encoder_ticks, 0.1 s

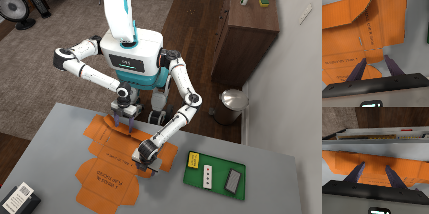R joints 120 -3 -110 99 -87 71 -73, 444 59 35, 42 -4 -91, 13 99 1, 80. L joints 94 35 -85 63 90 -87 20, 628 260 38, 17 -9 -98, 13 99 -7, 70. Torso joints 208. Base. Camera 731 398 934, -46 -17 -87, -29 96 -3
3410,2017,792,3174,1053,2860,1220,80,3112,2448,1081,2761,3066,1061,2278,70,208,0,0,2048

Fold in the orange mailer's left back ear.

3382,2016,779,3159,1063,2850,1200,80,3110,2439,1081,2741,3066,1063,2267,70,207,0,0,2048
